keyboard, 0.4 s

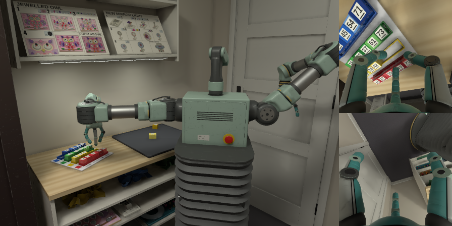R 622 346 1301, 0 100 0, -98 0 19, 142, tips 0 -82 147, 71 41 147, -71 41 147. L -434 506 1310, -2 100 -1, 62 2 78, 44, tips 0 30 146, 27 -15 146, -26 -14 146. Base. Camera 584, 0 25 97, 100 1 0

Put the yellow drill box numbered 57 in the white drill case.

L> d69 r5 w96 i1 e15 j1 z2
